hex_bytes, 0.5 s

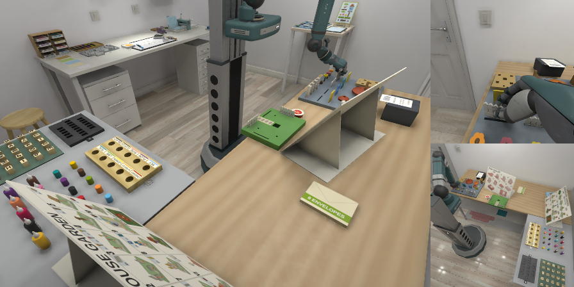R 701 495 1268, 49 78 39, 62 0 -78, 0, tips 15 39 125, 24 54 125, 6 54 125. Base. Camera 1357, -1 62 79, 100 2 0

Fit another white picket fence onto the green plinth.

82B807770800800800FFF800800800800800800800800800800800800
